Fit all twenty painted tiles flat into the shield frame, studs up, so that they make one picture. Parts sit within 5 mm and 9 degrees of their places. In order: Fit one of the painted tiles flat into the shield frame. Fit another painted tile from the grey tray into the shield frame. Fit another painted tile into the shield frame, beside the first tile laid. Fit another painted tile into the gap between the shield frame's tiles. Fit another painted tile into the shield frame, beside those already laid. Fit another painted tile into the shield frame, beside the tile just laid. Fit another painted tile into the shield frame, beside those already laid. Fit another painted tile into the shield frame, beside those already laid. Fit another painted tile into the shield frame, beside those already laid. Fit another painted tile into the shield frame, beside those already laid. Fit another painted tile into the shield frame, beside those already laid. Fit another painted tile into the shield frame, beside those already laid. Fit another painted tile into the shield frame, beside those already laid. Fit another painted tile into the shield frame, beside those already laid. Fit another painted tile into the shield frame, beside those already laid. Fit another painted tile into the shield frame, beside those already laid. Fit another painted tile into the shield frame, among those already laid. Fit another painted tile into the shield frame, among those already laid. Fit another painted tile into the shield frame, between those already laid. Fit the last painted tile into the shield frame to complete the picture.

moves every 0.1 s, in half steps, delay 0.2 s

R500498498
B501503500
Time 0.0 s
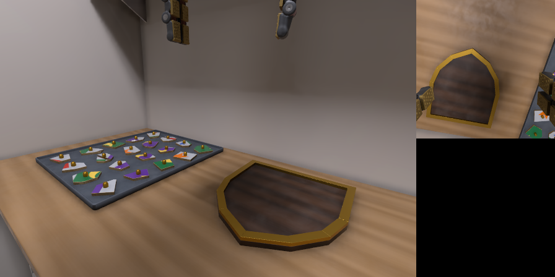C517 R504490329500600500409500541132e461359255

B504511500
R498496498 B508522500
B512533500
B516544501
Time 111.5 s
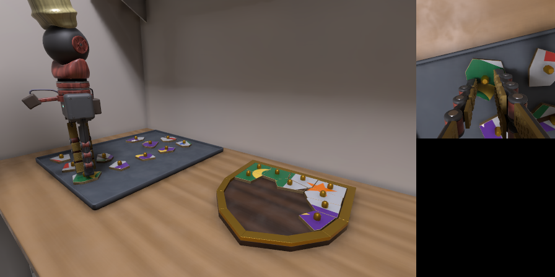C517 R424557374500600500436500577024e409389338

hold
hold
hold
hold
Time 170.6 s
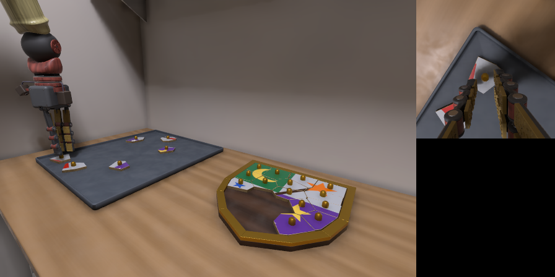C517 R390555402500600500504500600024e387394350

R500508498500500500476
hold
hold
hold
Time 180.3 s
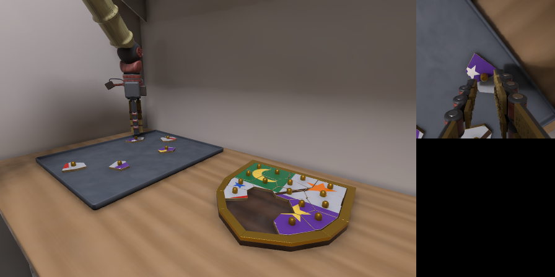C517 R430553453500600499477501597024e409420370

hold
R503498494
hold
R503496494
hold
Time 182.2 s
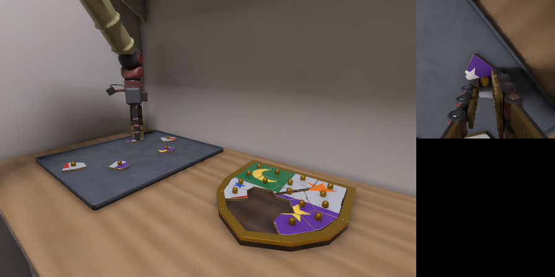C517 R430558453500600500478500598012e409424371

hold
hold
hold
R501490496
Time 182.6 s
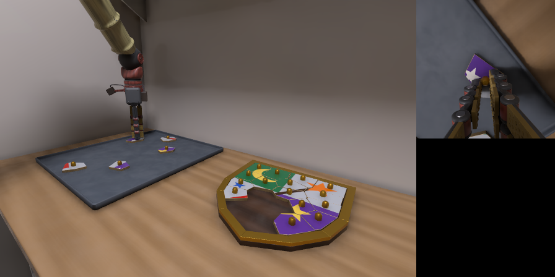C517 R430558453500600500478500598011e409424371

R501482496
R509464485502496500500
R520448469500488500500
R542444439500476500500
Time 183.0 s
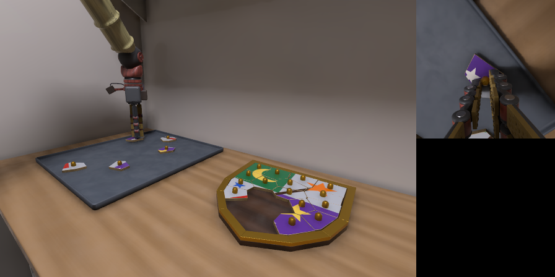C517 R431556452500600500477500597011e409421370

R562458412500464502500
R576478395500456502500
R581490389498454500500
R581496385498452500500
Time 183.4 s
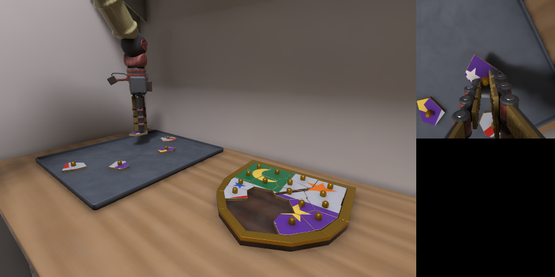C517 R442547437499600501456499590011e415408360

R581496385498452500500
R581496385498452500500
R581496385498450498500
R581498385498450500500
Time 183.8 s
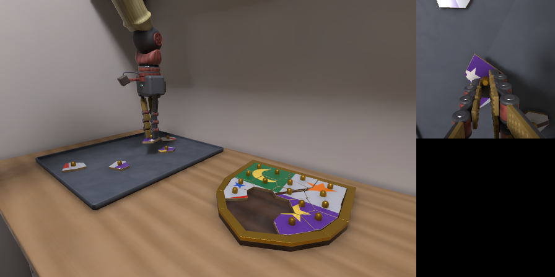C517 R458547415499600501429499570011e425401349

R581498385498452500500
R583498386498452500500
R583496388498452498500
R581498387498450498500
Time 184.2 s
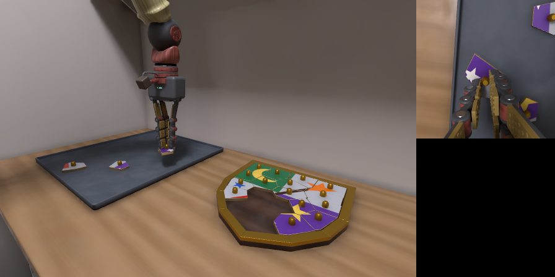C517 R475547392499600501409499542011e434396337

R579498387498450498500
R581496387498452500500
R581496387498452500500
R581496387498452498500
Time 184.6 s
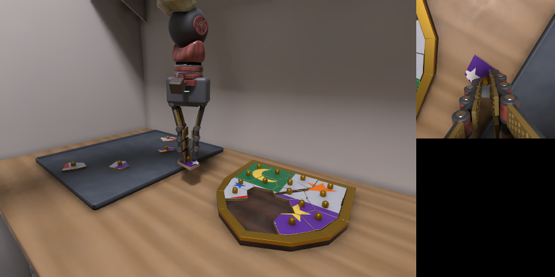C517 R490547372499600501401499512011e441395328

R579498387498452498500
R578500391498452498500
R576504395498454498500
R564516413498460498500
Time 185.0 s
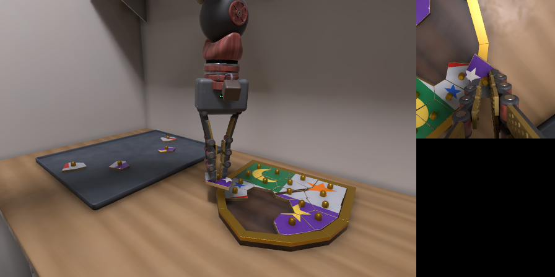C517 R508547346499600501403499475011e453395313

R548526432498470498500
R531526457498482498500
R515516476498490498500
R505506493
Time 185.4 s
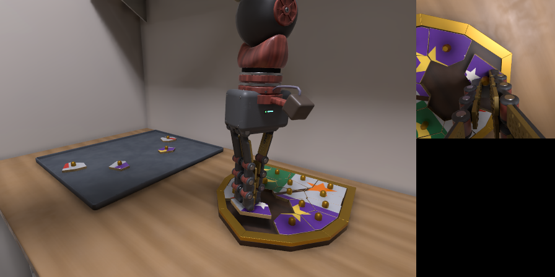C517 R519552331499600500411500454011e460399306

hold
R498496500500500500500
hold
hold
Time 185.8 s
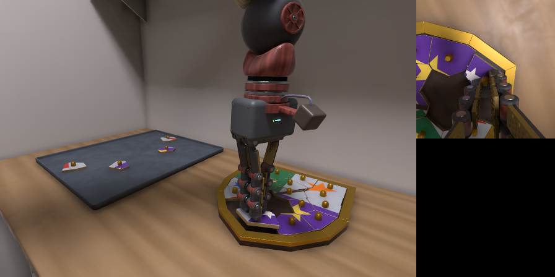C517 R520553331500600500412500452011e461400305

hold
hold
R496496501
hold
R496496501
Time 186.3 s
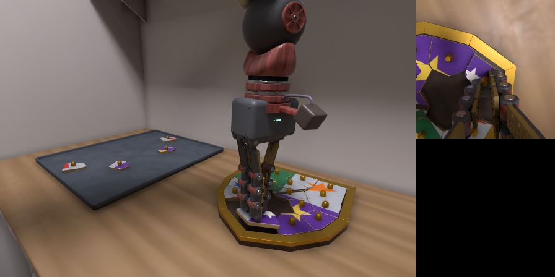C517 R520553331500600500412500452011e461400305

hold
R496496499
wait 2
R498498500
R498502500500498500500
R498506500
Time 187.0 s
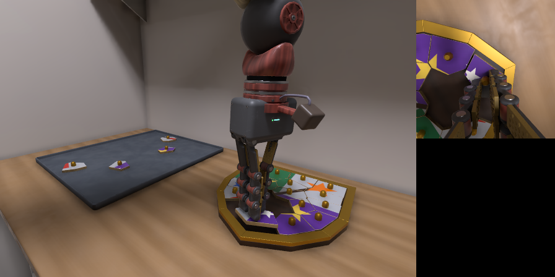C517 R520553331500600500412500453011e461400306

R496508499
R496508499
R496506497
R497504495
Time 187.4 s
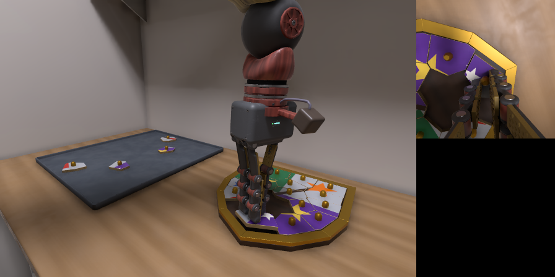C517 R520555331500600500412499452011e462402306

R497502493
R497500493
R497498493
hold
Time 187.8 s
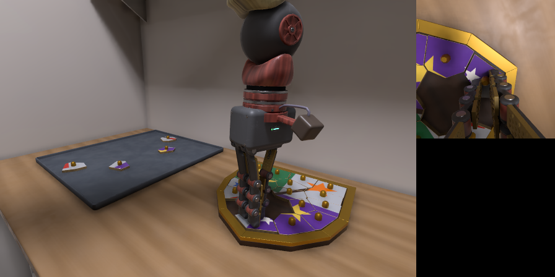C517 R520557330500600500412500452011e462402306

hold
hold
R498498500500500500513
hold
hold
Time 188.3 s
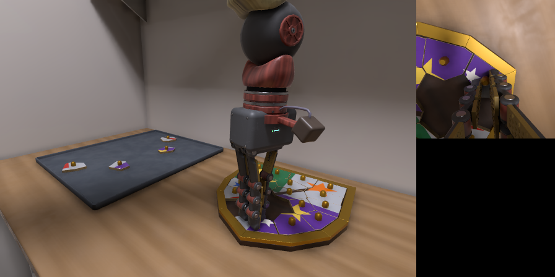C517 R520557330500600500412500452011e462402306

hold
hold
hold
R496494499
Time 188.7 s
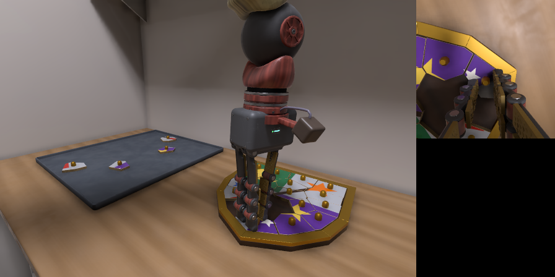C517 R520557330500600500412499452024e463403306

R496488499
R495476503
R489456516
R474444538500502500500
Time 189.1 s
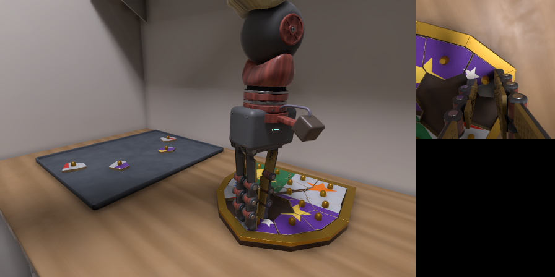C517 R519556330500600500412499452024e462401305

R455452573500506498500
R438470600500508500500
R431486615500508500500
R430492619500508502500
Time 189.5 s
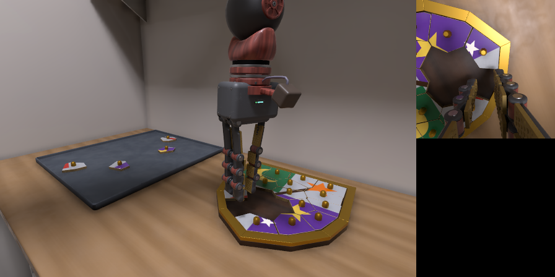C517 R512547343500600500411500455024e454395312

R428496620502508500500
R428496620502508500500
R426498620502508500500
R427498622502508500500
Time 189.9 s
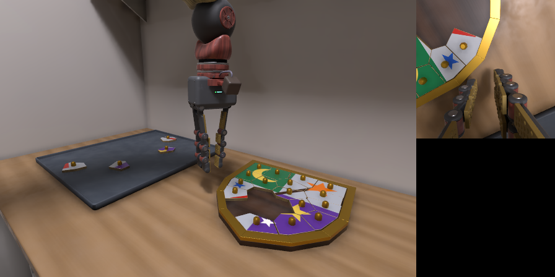C517 R498546368500600499408500460024e446395325

R427498622502508500500
R427496622502508500500
R427496622502508502500
R428500620502508502500
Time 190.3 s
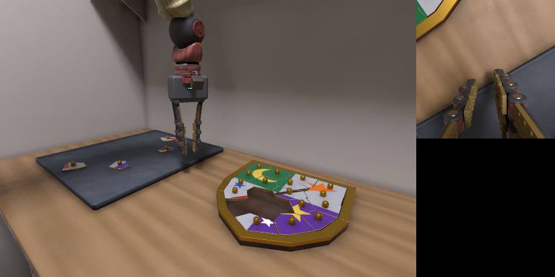C517 R485547389501600499406500465024e440397335

R430504617502508500500
R434510607502506500500
R446520587502504500500
R463528562502504500500
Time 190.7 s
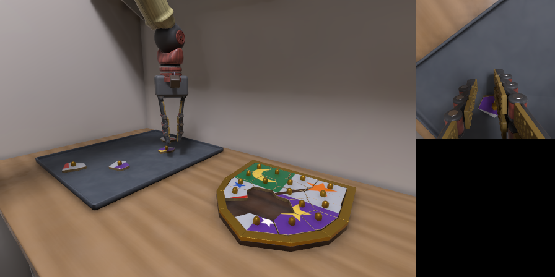C517 R469548416500600499405500470024e430405351

R479526535
R491514515
R500504502
hold
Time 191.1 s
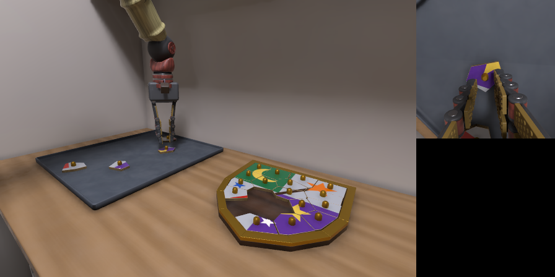C517 R463553426500600499404500472024e427411357

hold
hold
hold
hold
hold
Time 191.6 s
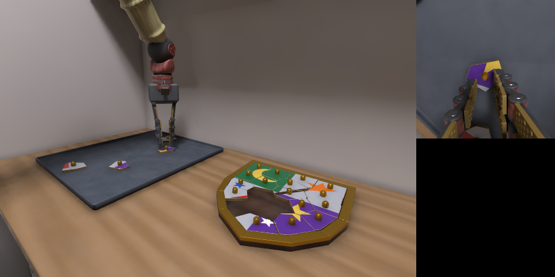C517 R463553426500600500404500472024e427411357

R503496496
hold
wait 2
R498502498
R498508498
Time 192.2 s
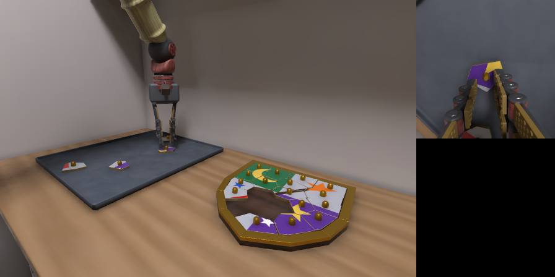C517 R464553426500600500404500472024e428412357

R498516498
R500518498
R500516498
R500508498502500500476
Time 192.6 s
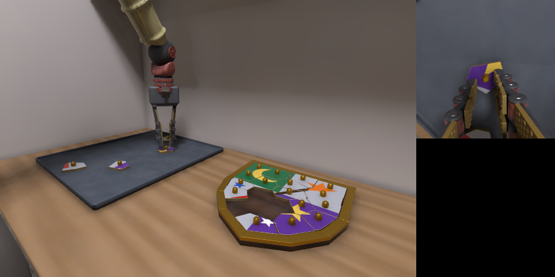C517 R463556426500600499404500472024e428414358

R500500498
hold
hold
hold
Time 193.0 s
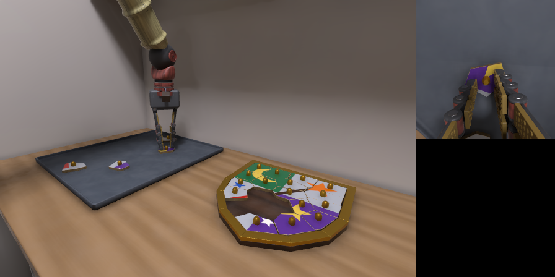C517 R464558426500600500404500472020e428415358

R500498498
hold
hold
hold
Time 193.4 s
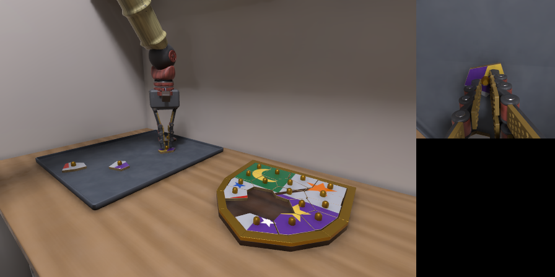C517 R464558426500600500404500472011e428415358

R498490498
R501480496
R511460484500496500500
R525448466500490500500
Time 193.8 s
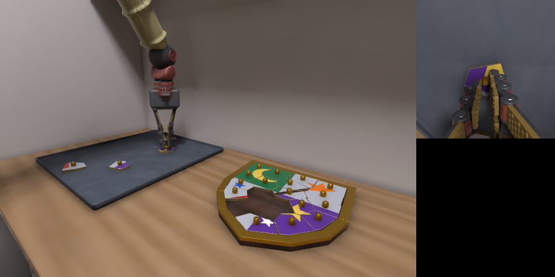C517 R464556426500600500404500472011e428413357

R548448440500480500500
R567462415500472500500
R583482398498466502500
R588492395498464500500
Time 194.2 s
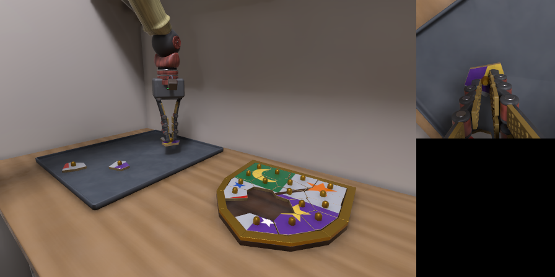C517 R472548415500600501408500460011e432405349

R590498395498464500500
R588496395498464500500
R586496393498464500500
R586496393500464498500
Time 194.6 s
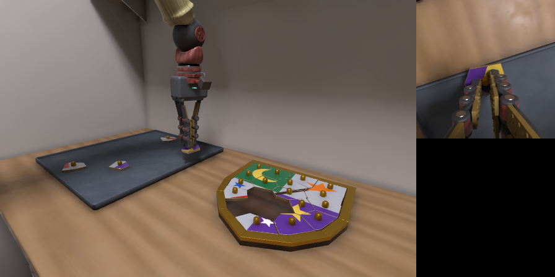C517 R491547394499600500421500438011e442402338

R586498393500464498500
R586498394498464498500
R586496394498462498500
R585498396498464498500
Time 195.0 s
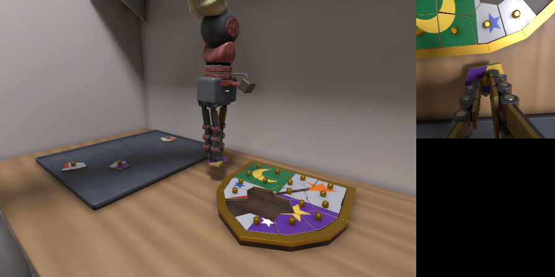C517 R509547373499600501439500421011e452401326

R583500398498464500500
R578508403498466500500
R564518421498472498500
R548526440498480498500
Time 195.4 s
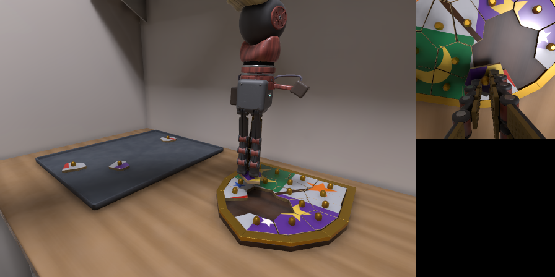C517 R526548352499600500461500408011e461404315

R527522465498488498500
R512514482500494498500
R501504496
R498498500
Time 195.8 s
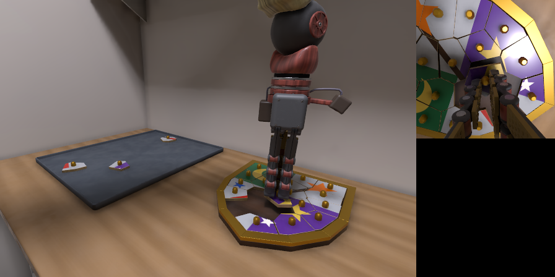C517 R534553343499600500471500404011e466408311

hold
hold
hold
hold
R496496499
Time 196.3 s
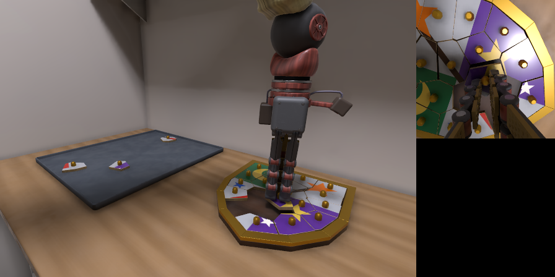C517 R534554343500600500471500404011e467408311

hold
R496494501
hold
R496496499
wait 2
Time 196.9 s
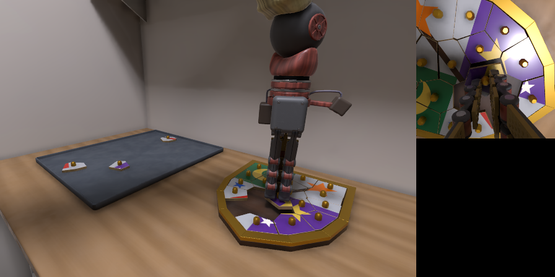C517 R533553343500600500471500404011e466408311

hold
R496500499500498500500
R496504499
R496508499
R498508500
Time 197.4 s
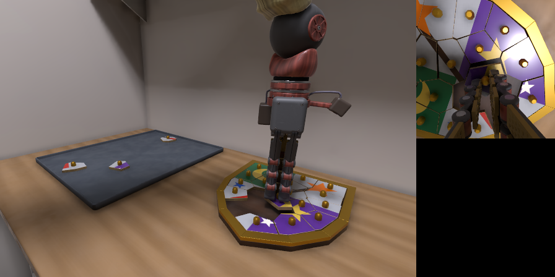C517 R533554343500600500472500404011e467409312

R498508498
R501506496
R501502496
R501500496
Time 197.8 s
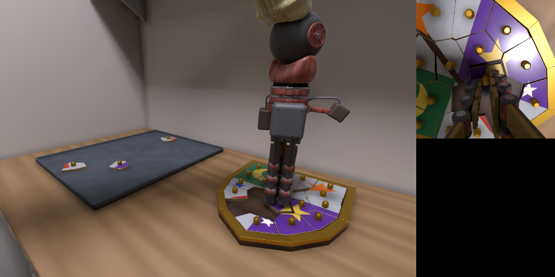C517 R533557343500600500472500404011e467410312

R500500498
R500500498
hold
hold
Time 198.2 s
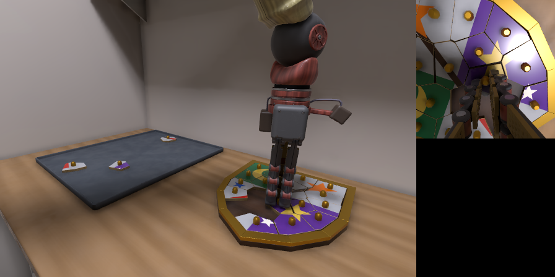C517 R534557343500600500472500404011e468411312

R498496500
hold
hold
hold
hold
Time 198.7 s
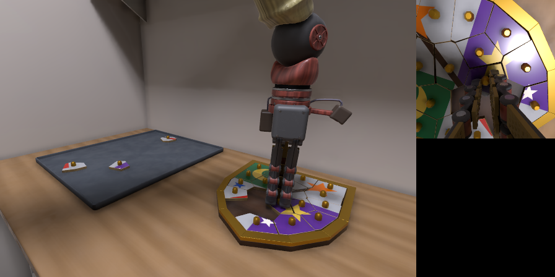C517 R534557343500600500472500404011e468411312

hold
hold
hold
R496496499500500500513
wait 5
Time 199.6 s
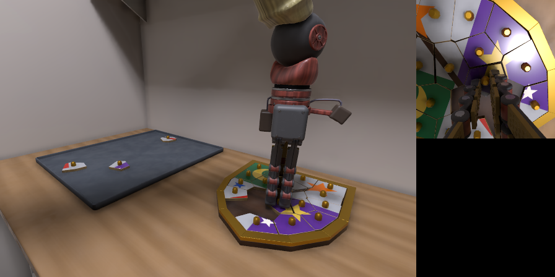C517 R534557343500600500472500404018e468411312

R498494498
R498490498
R498480500
R489462512
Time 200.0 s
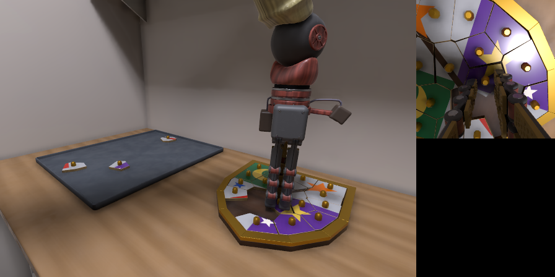C517 R534557343500600500472500404024e468411312

R475448532
R455450565
R436466589498498500500
R424484607
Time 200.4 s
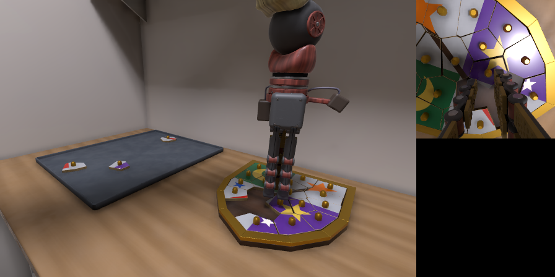C517 R531549347500600500472500404024e463404314

R423492611500498500500
R423496611502498500500
R421496611
R421496611502498500500
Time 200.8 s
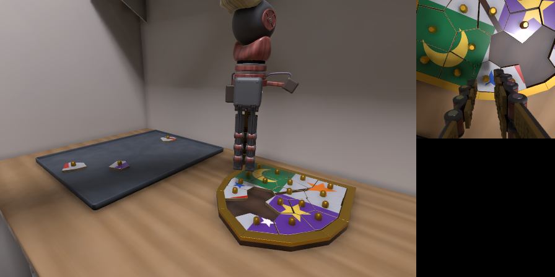C517 R517547369500600499473499404024e454403326

R421496613
R421496613
R421496613502498502500
R423496611
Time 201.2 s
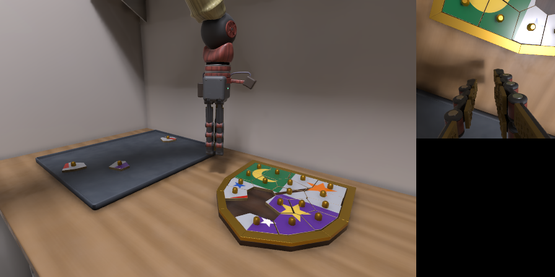C517 R501547392501600499474500403024e445405339

R423496611502498500500
R421496613502498500500
R421496613
R421498613502498500500
